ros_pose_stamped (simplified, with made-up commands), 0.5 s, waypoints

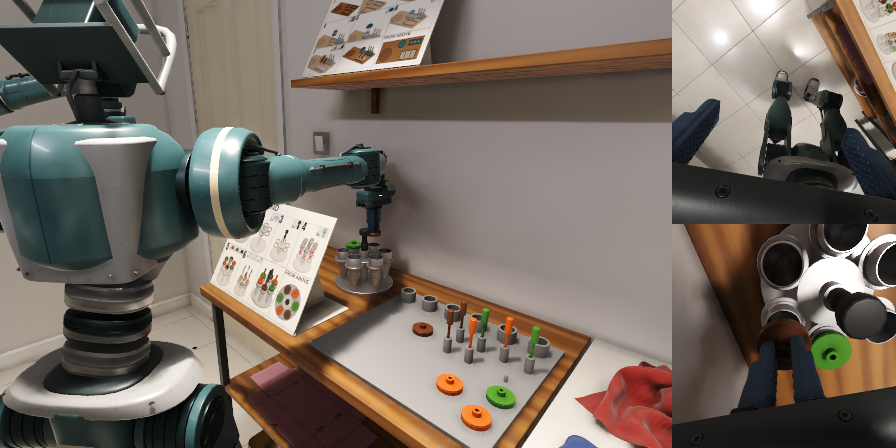R 594 -452 166, -1 0 -100, -72 70 1, 14. L 309 170 389, 0 0 -100, 0 -100 0, 110. Base. Camera -552 -432 511, 96 8 -28, 8 -100 -1
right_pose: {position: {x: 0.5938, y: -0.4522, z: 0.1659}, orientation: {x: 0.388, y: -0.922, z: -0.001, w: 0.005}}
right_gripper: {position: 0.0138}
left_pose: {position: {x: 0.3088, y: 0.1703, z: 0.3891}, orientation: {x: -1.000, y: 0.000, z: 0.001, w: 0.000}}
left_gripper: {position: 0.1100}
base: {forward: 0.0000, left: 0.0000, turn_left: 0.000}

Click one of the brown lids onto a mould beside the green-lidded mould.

right_pose: {position: {x: 0.5927, y: -0.4535, z: 0.1458}, orientation: {x: 0.388, y: -0.922, z: -0.001, w: 0.005}}
right_gripper: {position: 0.0001}
